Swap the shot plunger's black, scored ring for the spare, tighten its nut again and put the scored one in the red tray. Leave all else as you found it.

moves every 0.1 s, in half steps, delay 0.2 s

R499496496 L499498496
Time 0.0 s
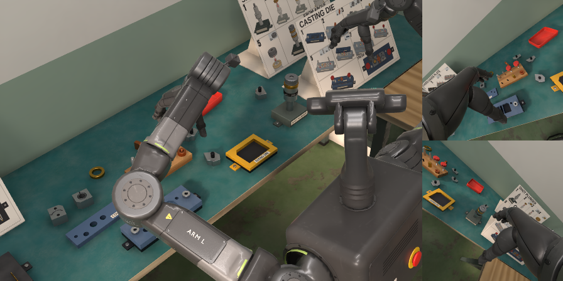C541 R586702577500600500425500566096t515488623i521606624m504606625r487607622l472604602e656705534 L474709513500600500575500434096t515512623i521394624m504394625r487393622l472396602e456691432

hold
Ri501500500r500489501l500498501
Ri502500500m501500500r500458494l502476507 L501498498
Ri502500500m502500500r502437467l506446496
Rm502500500r503449447l507439468
Rr502476457l505461455
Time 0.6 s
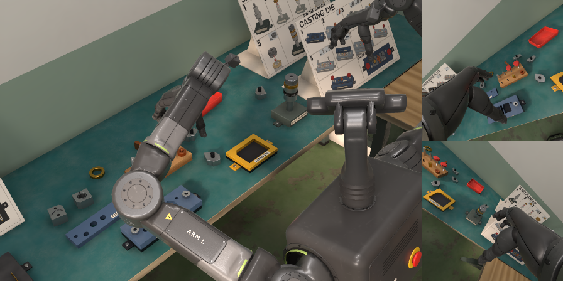C541 R586702577500600500425500566096t515488623i522605624m504606625r487577620l473589608e656705534 L474709513500600500575500434096t515512623i521394624m504394625r487393622l472396602e456691432

Rl501488464
Rr500500496l500500486
Rr500500498l501500497
R500498498r500500498l501500498
R498504499r500500498
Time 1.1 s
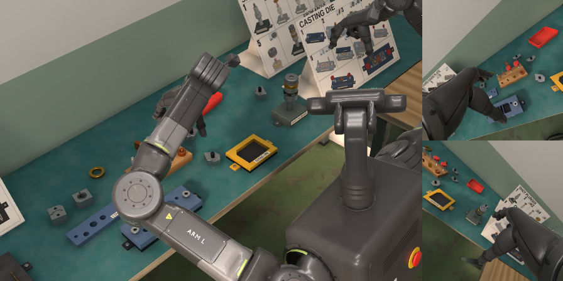C541 R586702577500600500425500566096t515488623i523606624m506606625r490539571l478538563e656705534 L474709513500600500575500434096t515512623i521394624m504394625r487393622l472396602e456691432

R491512498497502503500r500500498
R481520497495502503500r500500498l500501499
R472528495493502504500e491526515
R461536491493502504500r500501499l500501499e486532520
R452540487491502504500r500501499e480534526
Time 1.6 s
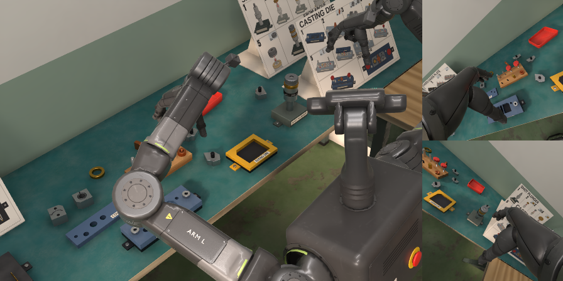C541 R584706577498600497426501567096t515488623i523606624m506606625r490539568l479539561e655707535 L474709513500600500575500434096t515512623i521394624m504394625r487393622l472396602e456691432

R440542484491502504500e474530529
R428542477491500504500
R418540469493496504500e462528536
R410534461495494503500
R408526453499494502500e442522541
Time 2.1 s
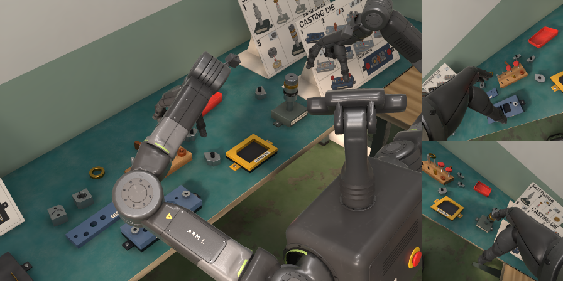C541 R569717573495599489426503568096t515488623i523606624m506606625r490540567l479539560e649715542 L474709513500600500575500434096t515512623i521394624m504394625r487393622l472396602e456691432

R408524446500494500500e454492530
R411518442502494500500e457474525
R418512436506492499500e449472525
R429514437507492496500e449478525
R438508441510492498500e453474520
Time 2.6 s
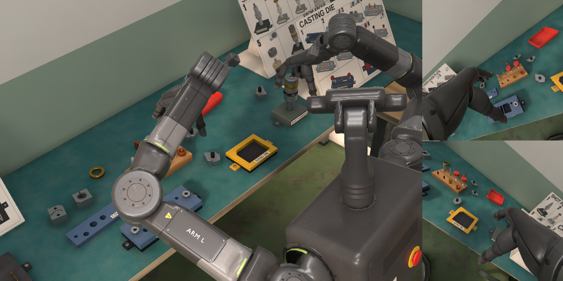C541 R546724561495599488423504563096t515488623i523606624m506606625r490540567l479539560e635717551 L474709513500600500575500434096t515512623i521394624m504394625r487393622l472396602e456690432

R447508445510494498500e456470515
R459506452510496498500e466470511
R470504460510496498500e471472507
R478504468508496498500e476474504
R486502477506498499500e484480502
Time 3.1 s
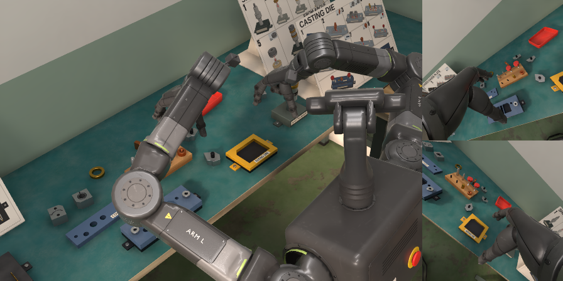C541 R532727548499600496419501559096t515488623i523606624m506606625r490540567l479539560e623710556 L474709513500600500575500434096t515512623i521394624m504394625r487393622l472396602e456690432

R492500485
R498498492502500500500
hold
hold
hold
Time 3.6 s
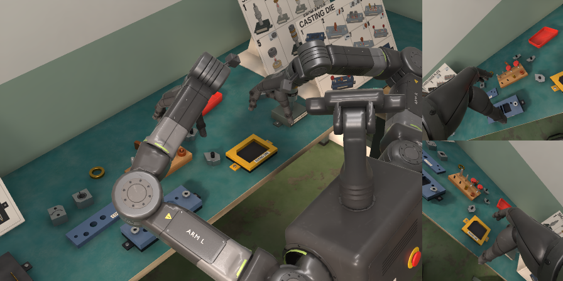C541 R529728544500600500419500558096t515488623i523606624m506606625r490540567l479539560e619706556 L474709513500600500575500434096t515512623i521394624m504394625r487393622l472396602e456690433

hold
hold
R499496494
R500494494
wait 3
R500498498 L504512458500504500500e484488459
R492498494t500503501i500494501m500497500 L508528418500506500500e470480419
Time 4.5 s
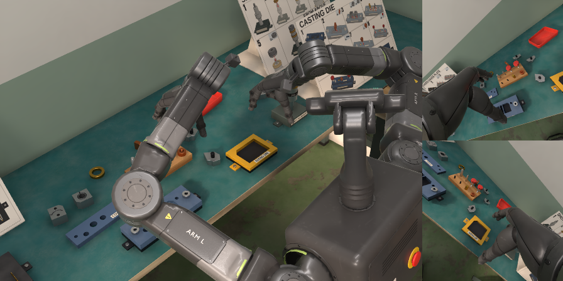C541 R529727544500600500419500558096t515488623i523606624m506606625r490540567l479539560e619706556 L474709513500600500575500434096t515512623i521394624m504394625r487393622l472396602e456690433

R460498471t500508501i500489501m500492500 L509536395502508500500e463490402
R424498451t500512501i501486501m500488500 L511536394500508500500
R401498442t500512500i501488500m500488500 L509536397500508498500
R399498441t500511500i500489500m500488500e381468501 L510536401500508498500
R401498440t500512500i500496500m500488500e383470492 L512536400498508499500
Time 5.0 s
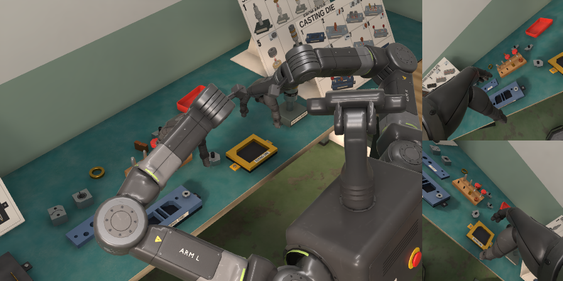C541 R519727538500600500419500558081t515498624i524592626m506596625r490540567l479539560e609704558 L476716493499600501571501429096t515512623i521394624m504394625r487393622l472396602e449689415

R409496442t500507500i500495500m500495500e391474484 L514536398498508500500
R443498461t500505500m500495500 L511538396498508500500
R477498483t500509500i500494500m500496500r500500498l500500499 L511532404500508500500
Rt500501500i500499500m500498500r500500499 L510520440
hold
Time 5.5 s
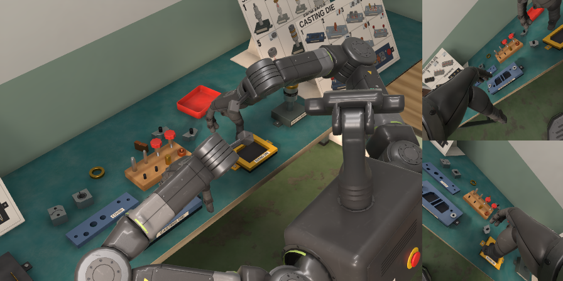C541 R498727525501600500419500558058t515510624i524583626m506584625r490540567l479539560e582697556 L479727467500600501566501425096t515512623i521394624m504394625r487393622l472396602e444696393

hold
Rl500500501
hold
hold
R504496499
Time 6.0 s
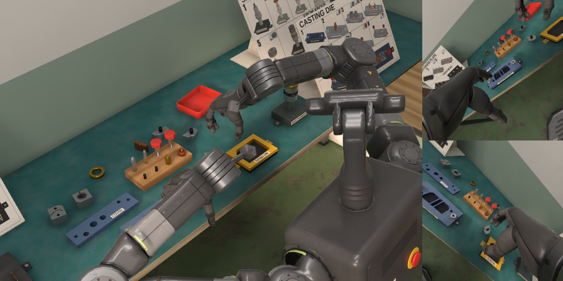C541 R498728526500600500419500558056t515511624i524582626m506583625r490540566l478539559e582697556 L479728463500600500565500424096t515512623i521394624m504394625r487393622l472396602e444699386

L503496497
L503494497
hold
hold
hold
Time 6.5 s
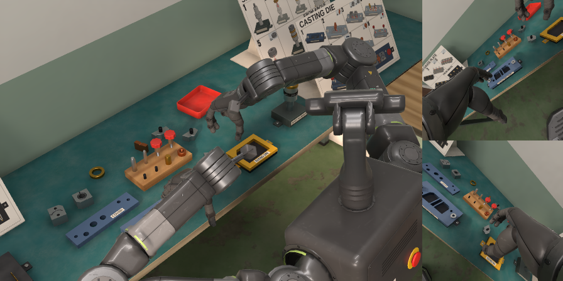C541 R499727526500600500419500558056t515511624i524582626m506583625r490540566l478539560e582697556 L480728462500600500565500424096t515512623i521394624m504394625r487393622l472396602e444699386

B501498499
B505491495
R504498501 B510479488
B515467482
B519458477
B523450472
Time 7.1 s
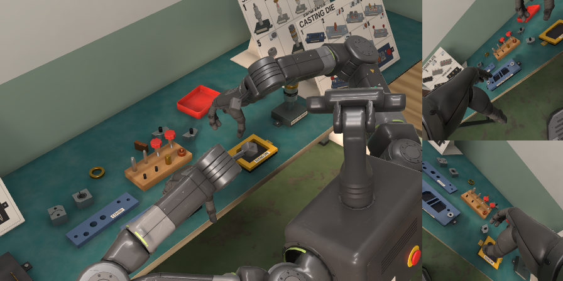C541 R501727530500600501420500559056t515511624i524582626m506583625r490540566l478539560e585697560 L481728467500600501564501423096t515512623i521394624m504394625r487393622l472396602e445698393

B525445469
B526442468
B526441467
L503498497 B525443468
B524448471
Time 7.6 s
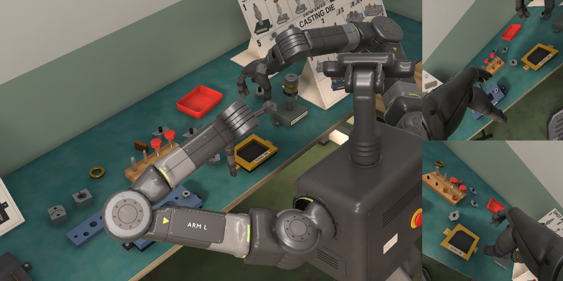C541 R522727566500600500426500568056t515511624i524582626m506583625r490540566l478539560e609697586 L495728505500600500555500417096t515512623i521394624m504394625r487393622l472396602e451698434

B521455475
B517463479
R496496493 B512474485
B507485492
hold
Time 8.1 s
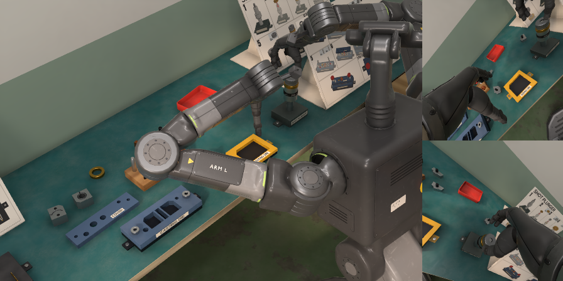C541 R546728598500600500434500575056t515511624i524582626m506583625r490540566l478539560e634697608 L514728541500600500546500411096t515512623i521394624m504394625r487393622l472396602e462698473

hold
hold
hold
hold
hold
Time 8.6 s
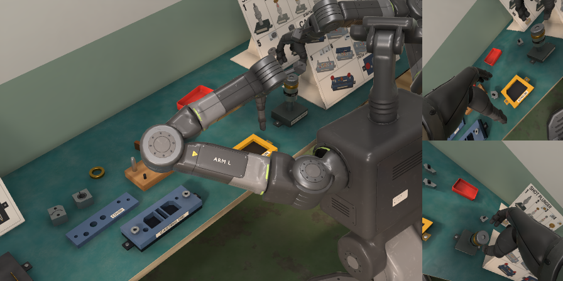C541 R549727601500600500435500576056t515511624i524582626m506583625r490540566l478539560e638697611 L516728544500600501545501411096t515512623i521394624m504394625r487393622l472396602e463698478

hold
hold
hold
Lr500501500
Li501500500m501500500r500518501l500505503
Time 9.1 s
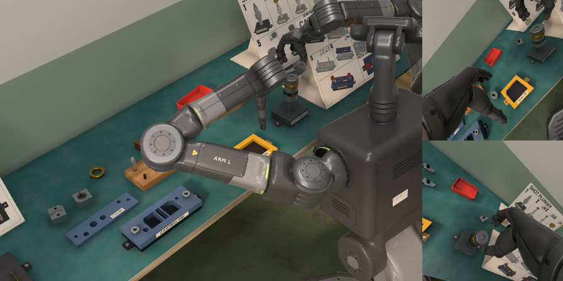C541 R550727602500600500435500576056t515511624i524582626m506583625r490540566l478539560e638697612 L516728545500600500545500411096t515512623i521394624m504394625r487393622l472396602e464699479

Li502500500r500547490l503533506
Li502500500m502500500r502563461l507560489
Lr503544450l507557460
Lr502518458l502530455
Ll501505469
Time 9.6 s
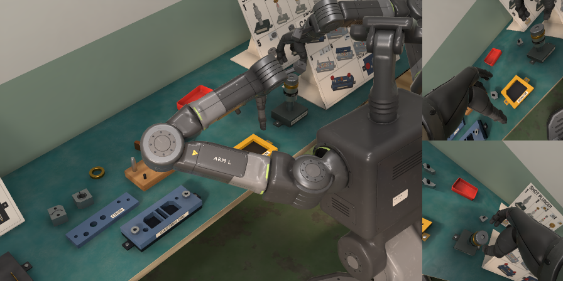C541 R549727602500600500435500576056t515511624i524582626m506583625r490540566l478539560e638697612 L516728545500600500545500411096t515512623i523395624m505394625r488442610l476431608e463699479

hold
R502502500 Lt500498501i501505501m500502500r500500497l501500496
R501528498 Lt500493501i501511501m500508500
R502558493 Lt500489501i500514501m500512500
R502560493 Lt500487501i500512500m500512500
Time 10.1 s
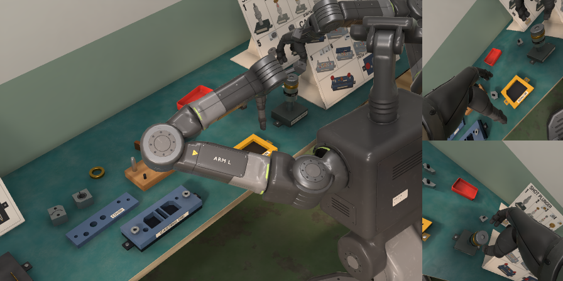C541 R549727602500600500435500576056t515511624i524582626m506583625r490540566l478539560e638697612 L516728545500600500545500411096t515512623i523396625m506394625r490460567l479461561e463698479

R501540498 Lt500488500i500511500m500512500
R502520500 Lt500489500i500504500m500511500
Lt500495500i500504500m500505500
Li500501500m501500500
Rt500503500i500498500m500498500 Lt500492500i500505500m500503500r500500499l500499499
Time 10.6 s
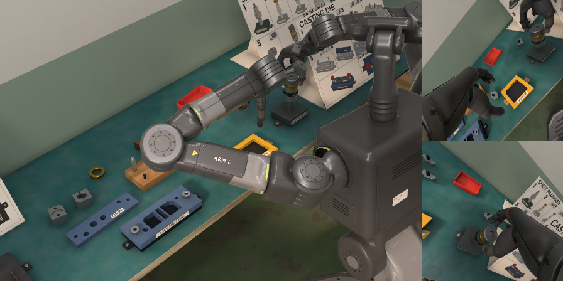C541 R550739601500600500435500576056t515511624i524582626m506583625r490540566l478539560e638703613 L516728545500600500545500411066t515494624i524414626m506412625r490460566l479461560e463699479

Rt500505500i500495500m500495500 Lt500499500i500501500m500502500r500500499
Rt500505500 Lt500494500i500503500m500504500
Rt500505500i500495500m500495500 Lt500502500i500499500m500501500r500500501l500500501
Rt500504500i500495500m500495500 Lr500500501
Rt500504500i500495500m500495500
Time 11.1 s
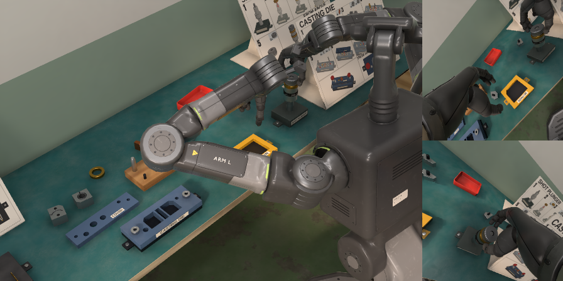C541 R550739601500600500435500576048t515515624i524578626m506579625r490540566l478539560e638703613 L516728545500600500545500411057t515489625i524418626m506416625r490460565l479460559e463698479

Rt500504500i500494500m500495500
Rt500504500i500494500m500495500
Rt500499500i500494500m500495500
Rt500506499i499496499m500497499
Rt502525494i498488497m500490496r500501498l501500498
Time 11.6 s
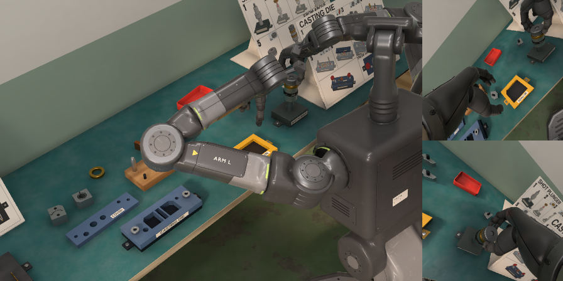C541 R550739601500600500435500576037t515519625i524571626m506572626r490540566l478539560e638703613 L516728545500600500545500411058t515490625i524417626m506417625r490460566l478461560e463699479

Rt504542484i497480493m500482492r500500497
R503498497500494500500t505546480i497477492m499479491l501500497
R502498500500460500500t505546480i497475491m499477490r500500497
R502498500500420500500t504545480i497474491r500500497l501500497e555526499
R502498500500398500500r500500497
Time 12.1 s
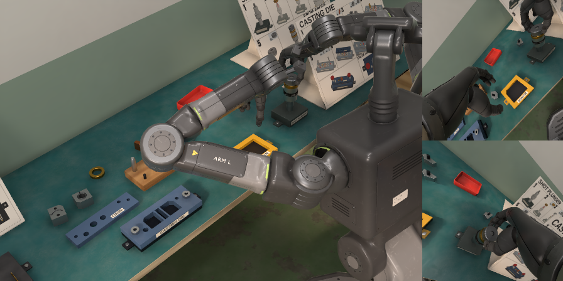C541 R550739601500600500434500575033t516522624i523570626m506570625r490540563l479539558e639703613 L516728544500600500545500411058t515490625i524417626m506417625r490460566l478461560e463698479

R502498500500396500500r500500497l500500498
R502498500500426502500r500501497l500500498
hold
Rr500501498l500501498
hold
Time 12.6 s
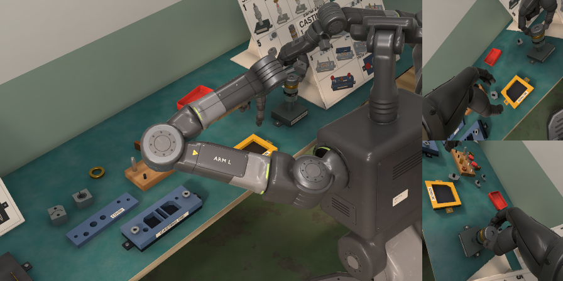C541 R550739601500600500401500511033t516522624i523570626m505570625r490540559l479539554e648711613 L516728545500600500545500411058t515490625i524417626m506417625r490460566l478461560e463699479

hold
Rt503545480r500501499l500501499
hold
L502500500
Rr499501499l500501499
R502498500500498500500
L502498500
hold
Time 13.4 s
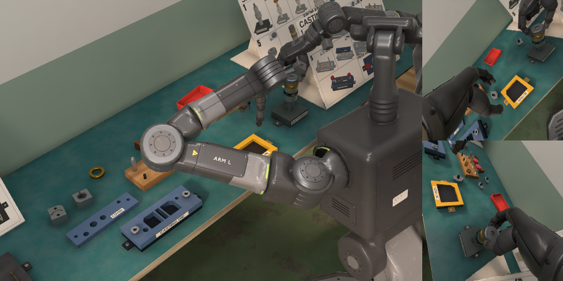C541 R550739601500600500400500508033t516522624i523570626m505570625r490542556l478541551e648711613 L516728545500600500545500411058t515490625i524417626m506417625r490460566l478461560e463699479

hold
R502498500500460500500
R502498500500418500500
R502498500500392500500
R502498500500388500500t501539484i498478493m500481492r500501500
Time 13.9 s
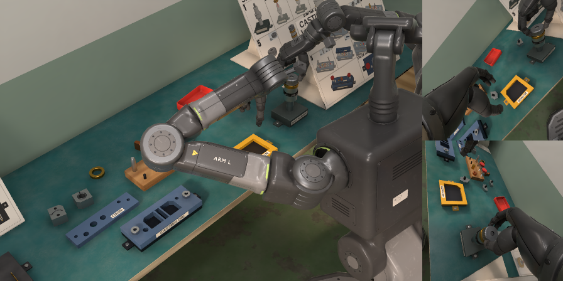C541 R550739601500600500400500490032t516522624i523570626m505570625r490542556l478542551e648712613 L516728545500600500545500411058t515490625i524417626m506417625r490460566l478461560e463699479

R502498500498418500500t500518496i499491498m500492498e448510505
R502498500498462500500t500499500i499500500m500500501r500499500
Rt500499500i499501500m500501500r500499500
Rt500499500i500501500m500501500
Rt500499500i500502500m500502499
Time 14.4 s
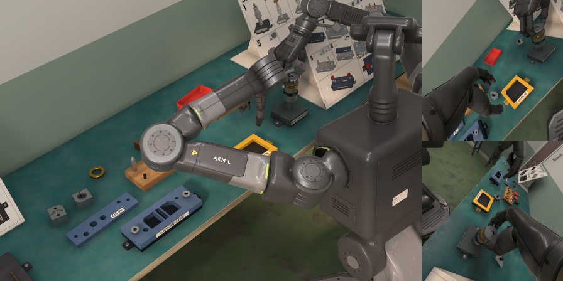C541 R550739601500600500426500433036t516520624i523571626m505571626r490542556l478542551e638716614 L516728545500600500545500411058t515490625i524417626m506417625r490460566l478461560e464698479

Rt500496500i500504500m500504500l500500501
Rt499492499i500509499m500510499r500500503l500499501
Rt499494500i500506500m501508500r500499503l501498505
Rt499498500i500503500m501503500r500499507l501498506
R500496498r500500505l500499504
R481498499500508502500m500498500r500500503l500500503
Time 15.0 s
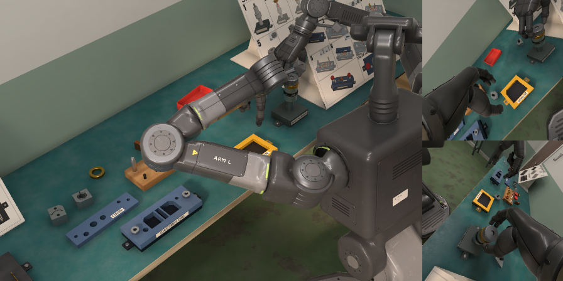C541 R550739601500600500426500433052t516513624i523580625m506581625r490541558l478541553e637716614 L516728545500600500545500411058t515490625i524417626m506417625r490460566l478461560e464699479

R458498496500516500500r500500502
R449498494500522500500r500500502
R454496489500524500500t500503500r500500502l501500501
R462496481500524502500t501508500r500500502
R472496470500524502500t503511500
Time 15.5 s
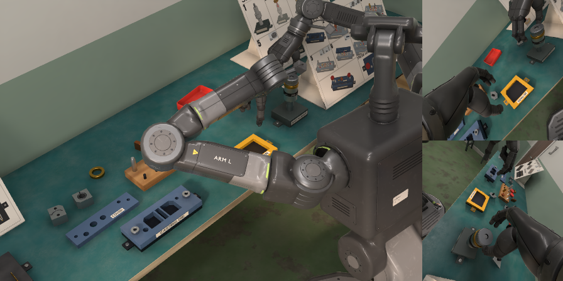C541 R543739601500600500420500440057t514507624i523580626m506579625r490541564l478540558e633715614 L516728545500600500545500411058t515490625i524417626m506417625r490460566l478461560e464698479

R488496462500524500500t507512500r500499501l500499501
R506496459500526500500t511511501
R523498469500526500500t513505501
R536500487500526500500t512498501
R540500504500526500500t508493501e549492498
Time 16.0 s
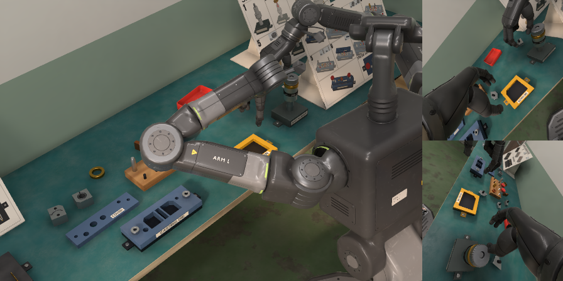C541 R537739596500600500409500457043t509522623i523580626m506579625r490540566l478539559e632713614 L516728545500600500545500411058t515490625i524417626m506417625r490460566l478461560e464698479

R538502519500526500500t504490501e547492497
R529502532500526500500t499488501e540496496
R520500540500524500500t495488501
R505500544500524500500t493489501
R491498546500524500500t488494500
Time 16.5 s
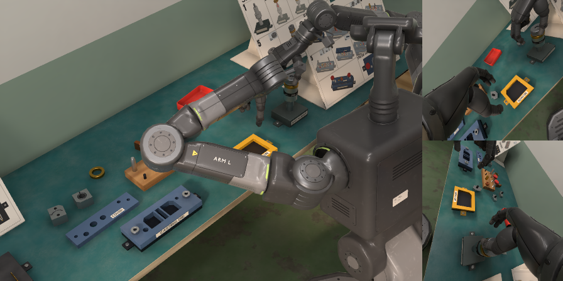C541 R545738596500600500402500479044t526520624i523580626m506579625r490540566l478539559e642711614 L516728545500600501545500411058t515490625i524417626m506417625r490460566l478461560e463699479

R476498535500524502500t487500500
R467496525500524502500t489506500
R463496507502524501500t493511500
R463496493502524500500t497513500
R473496476500524500500t502514500
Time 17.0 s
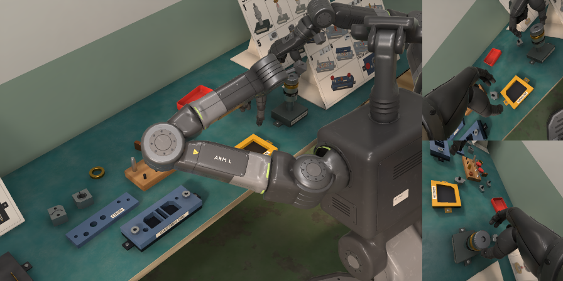C541 R542739606500600499400500500062t513503624i523580626m506579625r490540566l478539559e641711614 L516728545500600500545500411058t515490625i524417626m506417625r490460566l478461560e464699479

R485496465500524502500t507512500
R503496462500526502500t512507500e500480498
R520500466500526500500t513499501
R536502479500526498500t513492502
R546502493500526498500t509486503
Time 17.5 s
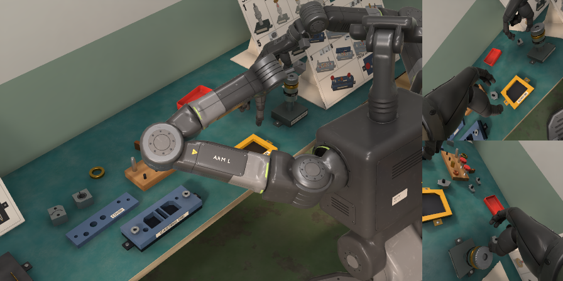C541 R536738602499600500402499520038t506526622i523580626m506579625r490540566l478539559e636707614 L516728545500600500545500411058t515490625i524417626m506417625r490460566l478461560e464698479

R546502511500526500500t503483503
R542502527500526500500t497483502
R530502538500524500500t494486501
R517500543500524500500t493492500
R500498543500524500500t492499500
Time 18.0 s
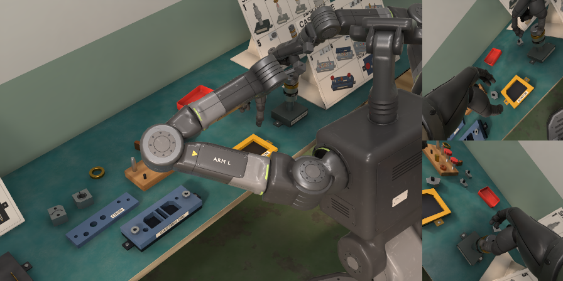C541 R545738601500600500409500541050t526515625i523580626m506579625r490540566l478539559e642705613 L516728544500600501545500411058t515490625i524417626m506417625r490460566l478461560e463699479

R489498538502524500500t491505500
R476496527502524500500t490511500
R467496516500526500500t494516500
R465496498500524502500t501517500
R469496481502524501500t508516500e456478497
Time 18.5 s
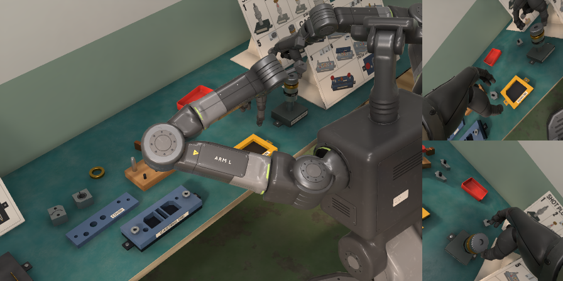C541 R545738610500600500420500560064t511500624i523580626m506579625r490540566l478539559e641704613 L517728545500600500545500411058t515490625i524417626m506417625r490460566l478461560e464699479

R484498467502526500500t512511501
R500500459500526500500t514502501
R519502460500526500500t513494502
R531502468500526500500t510486503
R541502484500526500500t503482503
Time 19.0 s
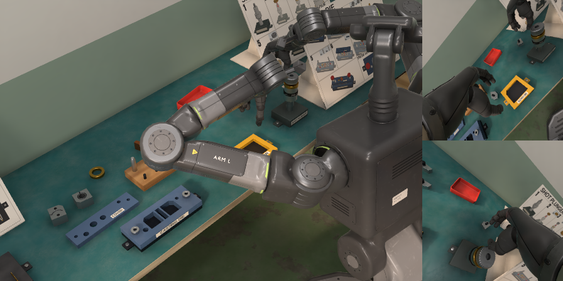C541 R539737608500600500434500575034t511530622i523580626m506579625r490540566l478539559e632700612 L516728545500600500545500411058t515490625i524417626m506417625r490460566l478461560e464698479

R547502499500524500500t497482502
R536502505500516498500t494486501
R520500505t493491500
Rt492497500
Rt492501500
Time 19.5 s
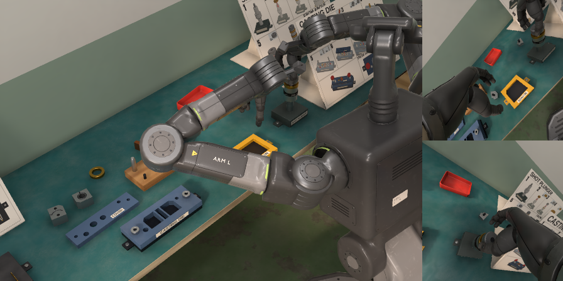C541 R547738604500600500450500587054t525510625i523580626m506579625r490540566l478539559e633699612 L516728544500600501545500411058t515490625i524417626m506417625r490460566l478461560e463698479

Rt492504500
Rt494506499
Rt495507499
Rt496509499
Rt497509500
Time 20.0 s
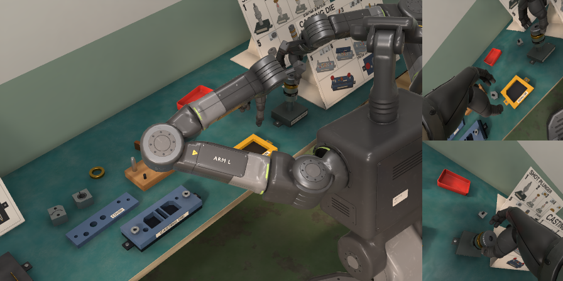C541 R548738604500600500451500587058t515507625i523580626m506579625r490540566l478539559e634699612 L516728545500600500545500411058t515490625i524417626m506417625r490460566l478461560e464699479

Rt498510500
R505496505t499512500
R512496516t499512499
R517496527t499513499
R511496534t500515499
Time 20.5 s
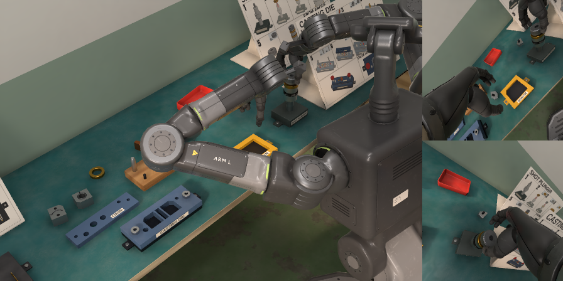C541 R548738604500600500451500587056t513508624i523580626m506579625r490540566l478539559e634699612 L516728545500600501545500411058t515490625i524417626m506417625r490460566l478461560e464699479

R499496537t502516499
R483496533t504515499
R473498523t507511499
R463498507t507506500e469494499
R461498493t507501501e462488497
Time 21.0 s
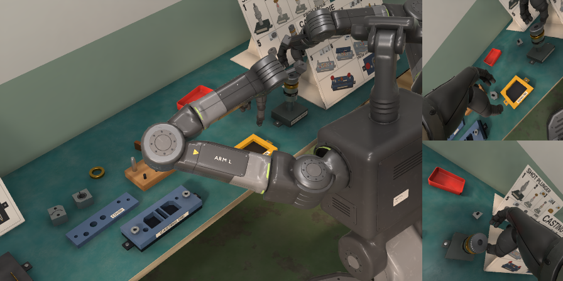C541 R550738612500600500451501587045t510519623i523580626m506579625r490540566l478539559e637700612 L516728545500600500545500411058t515490625i524417626m506417625r490460566l478461560e464699479

R468498477t506496501
R480498468t504493501
R492498461t504490501
R506498459t502486502
R522500464t500484502
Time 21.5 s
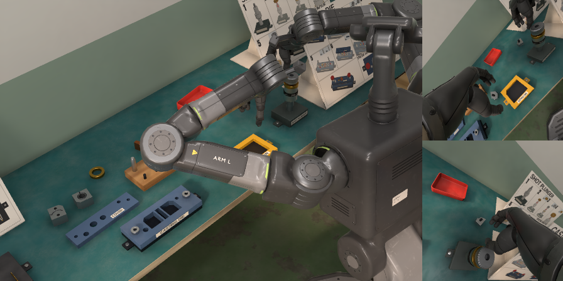C541 R541738611500600500451500587037t516528623i523580626m506579625r490540566l478539559e629699612 L516728545500600500545500411058t515490625i524417626m506417625r490460566l478461560e463698479

R533500473t496482501
R539500490t493485500
R540500504t490490500
R536500520500500500500t489496500
R524498529t491502500
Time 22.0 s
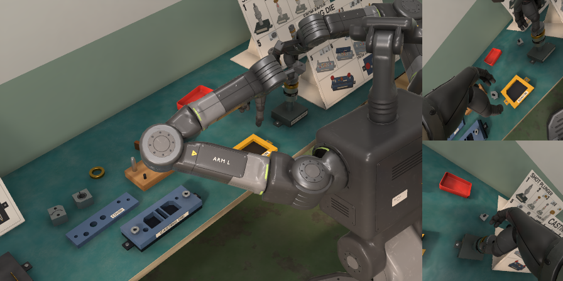C541 R545737603500600500451500587054t523511624i523580626m506579625r490540566l478539559e631698612 L516728544500600501545501411058t515490625i524417626m506417625r490460566l478461560e463698479

R508498533t495505500
R496498532t498507500
R482498527t501508500
R472496519t504510500
R464496505t506511500e467490498
